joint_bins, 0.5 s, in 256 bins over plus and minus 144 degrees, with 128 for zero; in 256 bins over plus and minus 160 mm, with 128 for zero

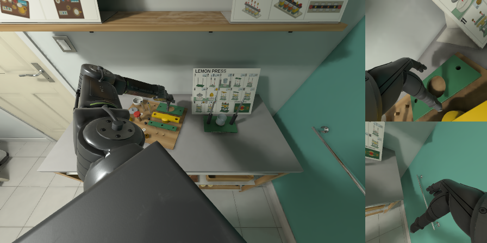R joints 133 57 -118 114 -97 67 -122, 520 -229 406, 0 0 -100, 100 0 0, 81, tips 13 -10 103, 18 89 104, 3 90 105, -11 90 102, -24 88 86. L joints 58 83 -96 86 42 -28 73, 445 569 62, 0 0 -100, -85 -53 0, 81, tips 13 10 103, 20 -87 105, 5 -89 105, -8 -34 55, -18 -32 50. Torso joints 817. Base. Head 48 52. Camera 103 57 660, 41 46 -79, 74 -67 0

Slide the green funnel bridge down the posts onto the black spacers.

128 128 128 128 128 128 128 255 128 128 128 128 128 128 128 128 128 128 128 128 128 128 128 128 127 127 127 127 129 129 255 128 128 128 128 128 128 128 128 128 128 128 128 128 128 128 128 128 128 128 128 128
